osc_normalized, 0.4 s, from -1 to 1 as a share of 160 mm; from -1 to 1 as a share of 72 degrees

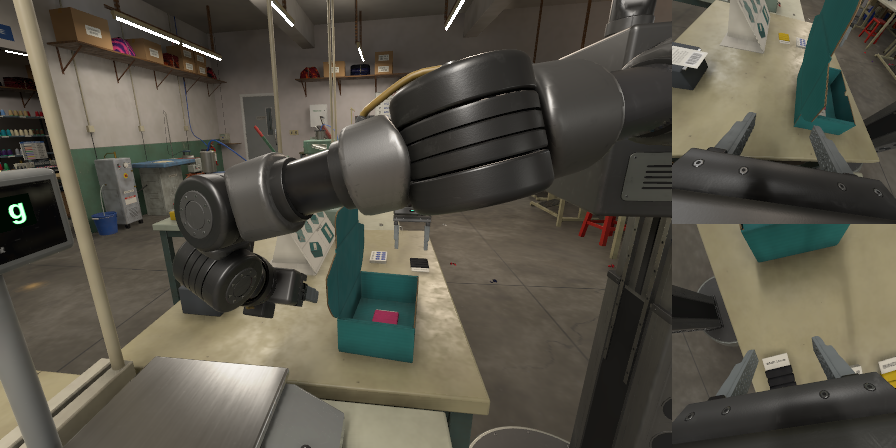R 407 -217 102, 0 26 -97, 100 -1 0, 76. L 613 274 184, -6 -82 -57, -100 7 1, 76. Base. Camera 418 744 454, 22 -93 -28, -98 -22 -3

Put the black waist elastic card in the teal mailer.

[-0.130, -0.428, -0.058, -0.004, 0.001, 0.020, -0.38, 0.000, 0.000, 0.000, 0.000, 0.000, 0.000, -0.38, 0.000, 0.000, 0.000]
